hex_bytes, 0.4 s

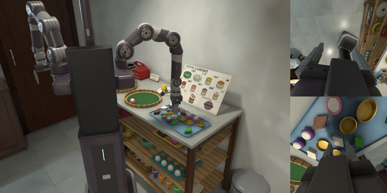R 186 727 1286, 0 100 0, 13 0 -99, 42. L -717 520 1405, 0 100 0, 90 0 44, 94. Base. Camera 790, -1 43 90, 100 3 0

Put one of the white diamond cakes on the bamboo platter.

7EC7F88608008008008E9800800800800800800000800800800
